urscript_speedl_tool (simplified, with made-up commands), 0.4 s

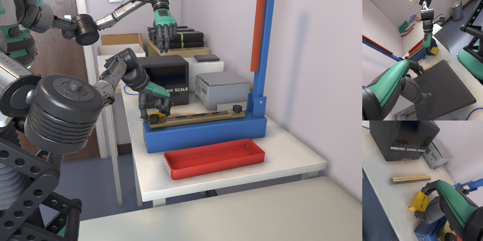R -88 358 798, 0 100 -1, 72 1 69, 46, tips 15 17 124, 24 78 125, 6 78 125, -10 43 56, -22 42 51. L -75 188 1066, -1 100 -1, -26 0 97, 61, tips 15 -9 124, 24 -85 126, 6 -85 125, -10 -40 66, -22 -39 60. Base. Camera 406, -1 42 91, 100 1 0

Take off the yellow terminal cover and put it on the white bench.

right: speedl(in_tool([0.002, -0.001, 0.041, 0.00, -0.03, 0.00]), a=5)
right: rq_move(171)
right: set_thumb([0.000, 0.000, 0.000])
right: set_index([0.000, 0.000, 0.000])
right: set_middle([0.000, 0.000, 0.000])
right: set_ring([0.000, 0.000, 0.000])
right: set_little([0.000, 0.000, 0.000])
left: speedl(in_tool([0.000, 0.000, 0.000, 0.00, 0.00, 0.00]), a=5)
left: rq_move(92)
left: set_thumb([0.000, 0.000, 0.000])
left: set_index([0.000, 0.000, 0.000])
left: set_middle([0.000, 0.000, 0.000])
left: set_ring([0.000, 0.000, 0.000])
left: set_little([0.000, 0.000, 0.000])
set_base([0.000, 0.000, 0.000])
